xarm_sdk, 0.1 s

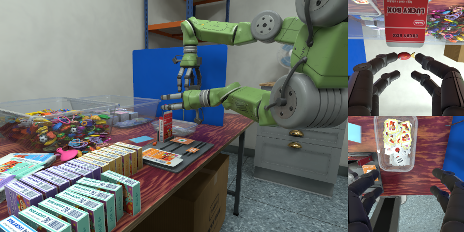R 541 -220 201, 0 -1 -100, 1 -100 1, 93, tips 18 -55 147, 18 55 147, -18 55 147, -18 -55 147. L 545 -44 160, 99 1 -15, -1 100 0, 29, tips 18 23 146, 18 -22 147, -18 -18 145, -18 18 145. Base. Camera 98 622 269, 52 -83 -20, -85 -53 1
right.set_servo_cartesian([541.3, -219.6, 201.1, 179.7, 0.1, 0.4])
right.set_gripper_position(629)
right.move_thumb(18.4, -54.8, 147.0)
right.move_index(18.4, 54.6, 146.6)
right.move_middle(-18.4, 54.6, 146.6)
right.move_ring(-18.4, -54.8, 146.7)
left.set_servo_cartesian([544.8, -44.4, 160.2, 179.9, 81.6, -179.6])
left.set_gripper_position(197)
left.move_thumb(18.4, 22.9, 146.4)
left.move_index(18.4, -22.3, 146.6)
left.move_middle(-18.4, -18.2, 145.5)
left.move_ring(-18.4, 17.7, 145.3)
base.move(0.0, 0.0, 0.0)

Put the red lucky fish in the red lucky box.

right.set_servo_cartesian([541.2, -219.5, 201.1, 179.7, 0.1, 0.4])
right.set_gripper_position(632)
right.move_thumb(18.4, -54.9, 147.0)
right.move_index(18.4, 55.3, 146.6)
right.move_middle(-18.4, 55.4, 146.6)
right.move_ring(-18.4, -54.6, 146.6)
left.set_servo_cartesian([544.6, -48.0, 152.1, 181.3, 84.2, -178.9])
left.set_gripper_position(98)
left.move_thumb(18.4, 20.8, 145.8)
left.move_index(18.4, -19.2, 146.6)
left.move_middle(-18.4, -18.2, 145.4)
left.move_ring(-18.4, 17.9, 145.8)
base.move(-0.1, -0.1, 0.0)
